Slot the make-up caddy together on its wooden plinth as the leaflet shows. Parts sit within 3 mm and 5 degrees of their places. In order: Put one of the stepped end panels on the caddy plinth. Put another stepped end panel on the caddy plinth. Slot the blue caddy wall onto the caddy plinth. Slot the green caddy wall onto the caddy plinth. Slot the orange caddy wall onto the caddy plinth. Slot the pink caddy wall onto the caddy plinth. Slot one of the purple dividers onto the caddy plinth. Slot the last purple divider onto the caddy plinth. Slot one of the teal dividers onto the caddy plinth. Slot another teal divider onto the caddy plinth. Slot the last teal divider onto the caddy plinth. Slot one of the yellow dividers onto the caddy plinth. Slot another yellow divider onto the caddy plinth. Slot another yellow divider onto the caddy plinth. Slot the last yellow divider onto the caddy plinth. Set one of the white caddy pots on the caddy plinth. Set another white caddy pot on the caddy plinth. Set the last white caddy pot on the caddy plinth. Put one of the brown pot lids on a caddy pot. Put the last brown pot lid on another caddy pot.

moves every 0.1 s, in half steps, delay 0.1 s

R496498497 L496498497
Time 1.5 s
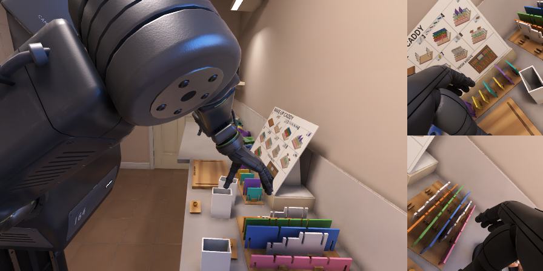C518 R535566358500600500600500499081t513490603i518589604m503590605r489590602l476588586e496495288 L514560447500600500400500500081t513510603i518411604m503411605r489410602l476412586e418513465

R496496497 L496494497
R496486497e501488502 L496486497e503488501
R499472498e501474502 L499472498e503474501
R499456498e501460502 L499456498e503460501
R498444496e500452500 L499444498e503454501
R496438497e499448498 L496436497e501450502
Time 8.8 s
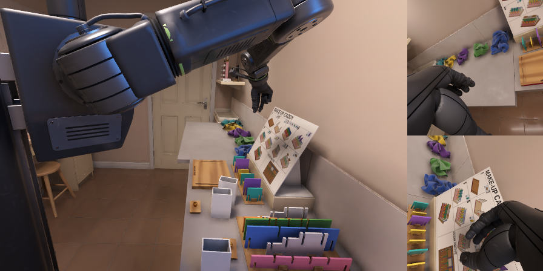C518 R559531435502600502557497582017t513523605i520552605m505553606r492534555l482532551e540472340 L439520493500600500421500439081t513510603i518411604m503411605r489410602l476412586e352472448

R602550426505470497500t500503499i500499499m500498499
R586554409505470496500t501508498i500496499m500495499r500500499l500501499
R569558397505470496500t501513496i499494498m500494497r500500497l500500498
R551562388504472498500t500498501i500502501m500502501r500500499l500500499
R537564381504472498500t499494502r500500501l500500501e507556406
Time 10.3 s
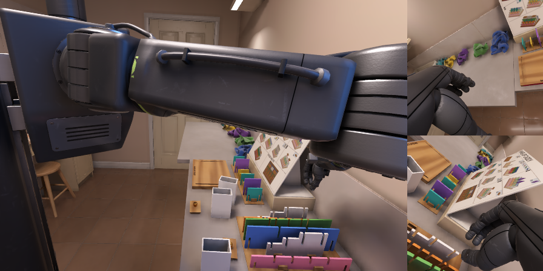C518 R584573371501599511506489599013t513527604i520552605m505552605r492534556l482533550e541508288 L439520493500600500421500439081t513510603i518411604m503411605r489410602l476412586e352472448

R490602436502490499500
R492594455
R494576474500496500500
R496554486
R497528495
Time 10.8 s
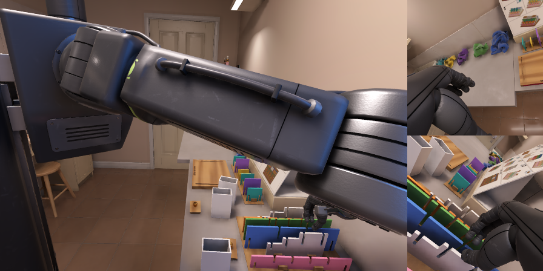C518 R582595358499599512499488599013t513527604i520552605m505552605r492534556l482533550e539517286 L439520493500600500421500439081t513510603i518411604m503411605r489410602l476412586e352473448

hold
hold
hold
R498498501
hold
R498498501
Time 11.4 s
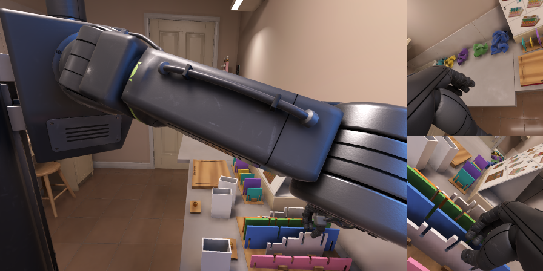C518 R582598357500599512499488599013t513527604i520552605m505552605r492534556l482533550e539518287 L439520493500600500421500439081t513510603i518411604m503411605r489410602l476412586e352473448

hold
R497496499
hold
R497498499
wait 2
R499508498499500498500
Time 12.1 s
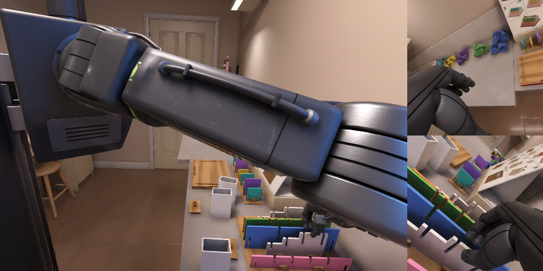C518 R582598358500599512499488599013t513527604i520552605m505552605r492534556l482533550e539518287 L439520493500600500421500439081t513510603i518411604m503411605r489410602l476412586e352473448

R501516497
R500518496499502498500
R497516495
R497516495
R498514496
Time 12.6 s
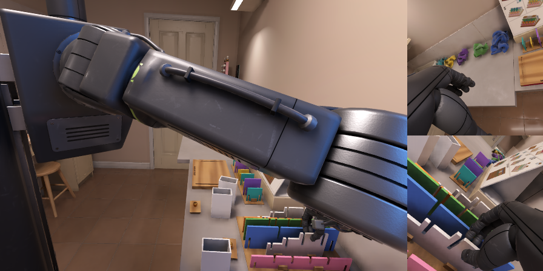C518 R582601357500599511499489599013t513527604i520552605m505552605r492534556l482533550e539520287 L439520493500600500421500439081t513510603i518411604m503411605r489410602l476412586e352473448

R498514496
R498514496
hold
hold
hold
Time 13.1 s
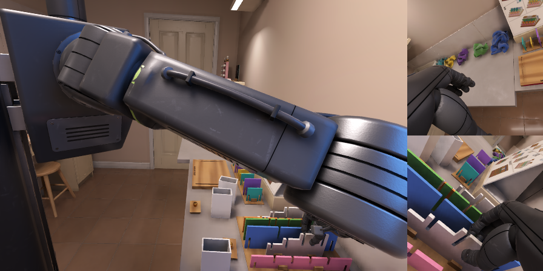C518 R582604357500599511499489599013t513527604i520552605m505552605r492534556l482533550e539521288 L439520493500600500421500439081t513510603i518411604m503411605r489410602l476412586e352473448

Rt500503500i500497500m500497500
Rt500505500i500495500m500495500
Rt500505500i500494500m500494500
Rt500505500i500494500m500494500
Rt500505500i500494500m500494500
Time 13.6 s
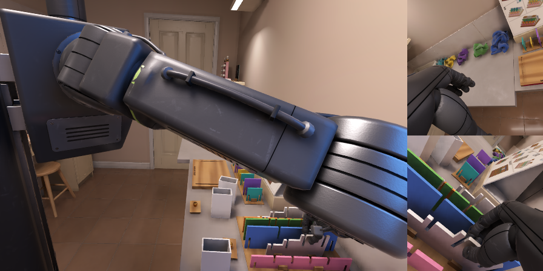C518 R582604357501599511499489599003t513531605i520547606m506547606r492534556l482533550e539521288 L439520493500600500421500439081t513510603i518411604m503411605r489410602l476412586e352473448

Rt500501499i500498499m500498499
R499500498t501514494i498493496m499493495r500500499l500500499
Rt503526487i497487493m499488492r500500497l500500498
Rt505532482i496483491m498485491l501500498
R498498501i495484492r500500498l501500498
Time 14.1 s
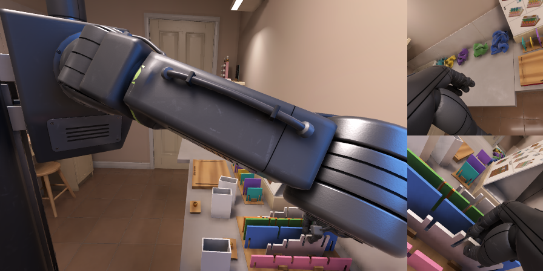C518 R582604357501599511499489599000t513533604i521545605m508545605r492534554l482533548e539521288 L439520493500600500421500439081t513510603i518411604m503411605r489410602l476412586e352473448

R497498504r500500498l501501498
Rr500500498
R497498504r500500498l500500498
R499498503
R498496501r500500498l500500498
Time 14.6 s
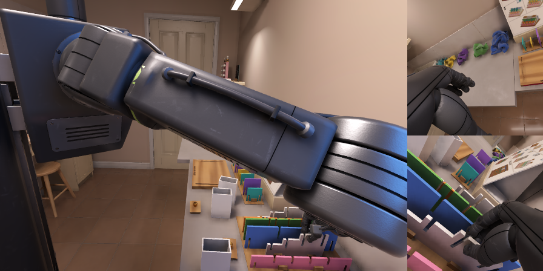C518 R582604358501599511500489599000t513533604i522545605m507545605r492533551l482534545e539521289 L439520493500600500421500439081t513510603i518411604m503411605r489410602l476412586e352473448

R497484499
R497466499
R497446499r500501498l500501499
R497430499e499458478
R497420499e499456478
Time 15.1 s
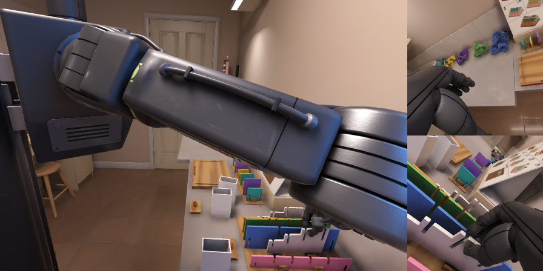C518 R582598358501599511499489599000t513534604i522544605m507546605r492534548l482534544e539519287 L439520493500600500421500439081t513510603i518411604m503411605r489410602l476412586e352473448

R498416501e496458478
R490412511e494462478
R480410527t506530483m497484491r500501499l500501499e498462486
R465412552500498500500
R450422576
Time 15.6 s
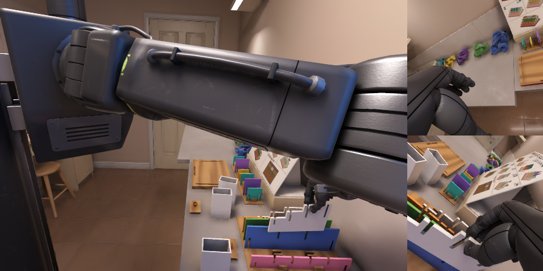C518 R580580361501599511499489599000t513534604i522544605m506546606r492535547l482535543e538510282 L439520493500600500421500439081t513510603i518411604m503411605r489410602l476412586e352472448

R440436594
R434450606
R430464610500498500500i493484491r499501500
R429472613e532478569
R426482612499498503500
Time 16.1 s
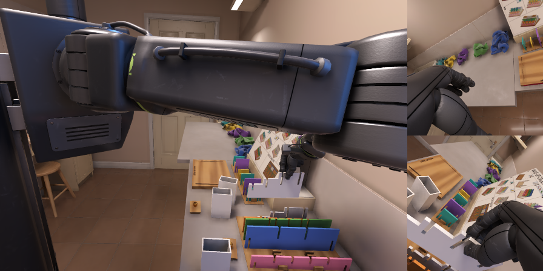C518 R567568382501599510498490599000t513533604i522544605m505545605r492536547l482536542e542505288 L439520493500600500421500439081t513510603i518411604m503411605r489410602l476412586e352472448

R427486613
R426494612
R427500613500498500500
R426508612e517492611
R427512613
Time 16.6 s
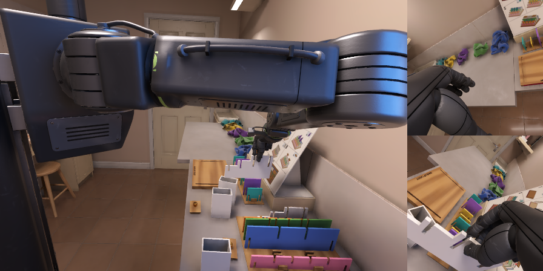C518 R552567406500600509497491600000t513533604i521544605m504545605r491536547l482536542e548501307 L439520493500600500421500439081t513510603i518411604m503411605r489410602l476412586e352472448

R428520611
R429528608500498500500
R432540605
R435550601e478538614
R440568594e469548614
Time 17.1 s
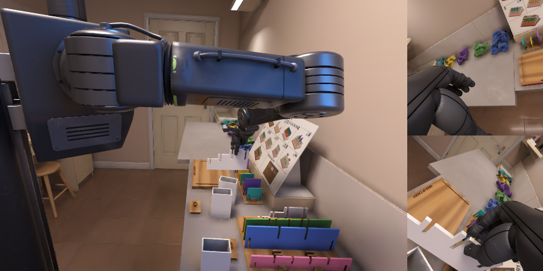C518 R537573430500600508495492600000t513533604i521544605m504545605r491536547l482536542e548504332 L439520493500600500421500439081t513510603i518411604m503411605r489410602l476412586e352472448

R446580583500500500500
R459588563t507530483i494483491m499484490
R471588542
R486574522
R494556507m498485491
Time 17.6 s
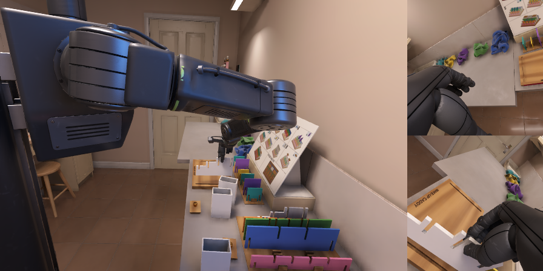C518 R527590446500600508495492600000t513533604i520545605m506545605r491536547l482536542e541515351 L439520493500600500421500439081t513510603i518411604m503411605r489410602l476412586e352472448

R500532500
hold
hold
hold
hold
hold
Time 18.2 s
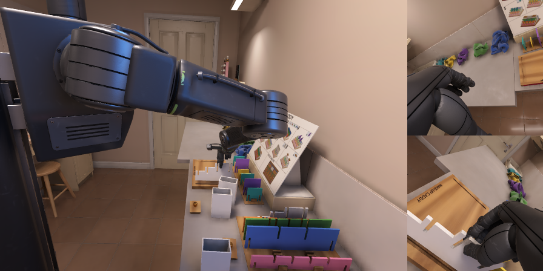C518 R527596447500600508495492600000t513533604i520545605m505545605r491536547l482536542e538520354 L439520493500600500421500439081t513510603i518411604m503411605r489410602l476412586e352472448

hold
R500498491
hold
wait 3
R498500496
R499502498
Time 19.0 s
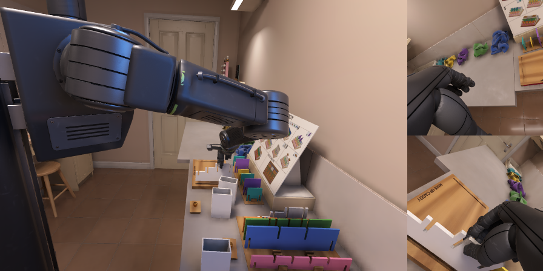C518 R527596446500600508495492600000t513533604i520545605m505545605r491536547l482536542e539520353 L439520493500600500421500439081t513510603i518411604m503411605r489410602l476412586e352472448

R499506498499502498500
R500508500
R501510497
R501512497500502500500
R498512496
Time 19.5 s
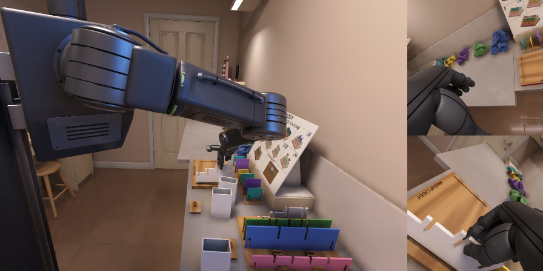C518 R528598447501600508496493600000t513533604i520545605m505545605r491536547l482536542e538521354 L439520493500600500421500439081t513510603i518411604m503411605r489410602l476412586e352472448

R498512496
R498512496
R500512496
R500512496
R498512496
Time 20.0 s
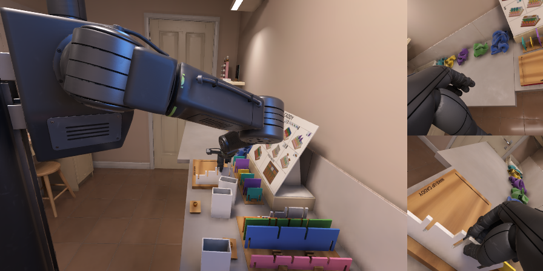C518 R528601446501600507497493600000t513533604i520545605m505545605r491536547l482536542e537524354 L439520493500600500421500439081t513510603i518411604m503411605r489410602l476412586e352472448

R498510496
hold
hold
hold
hold
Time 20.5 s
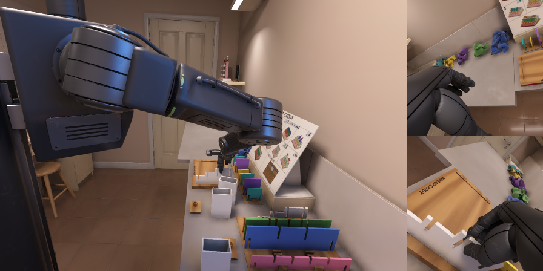C518 R528602446501600508497492600000t513534604i520545605m505545605r491536547l482536542e537525355 L439520493500600500421500439081t513510603i518411604m503411605r489410602l476412586e352472448

Rt504521491i497488495m499490495
R498500496t501505498i499497499m500498499
Rt500499500i500501500m500501500
Rt500499500i499501500m500501500
Rt500499500i500502500m500502500
R499498498t500498500i500502500m500502500
R499482498t500495500i500505500m500505500r500500501l500499501
